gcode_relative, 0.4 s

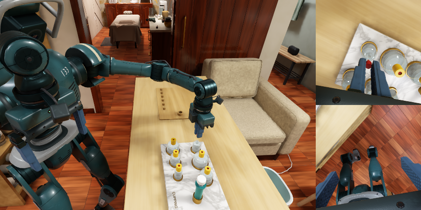R 341 -142 331, 0 0 -100, 0 -100 0, 110. L 552 272 120, 1 2 -100, 71 -70 -1, 11. Base. Camera 667 -290 637, -39 72 -57, 88 48 0

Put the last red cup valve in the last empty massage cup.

T2 G91 G1 X1.4 Y-1.8 Z-4.2 A0.0 B0.0 C0.0 S6.9
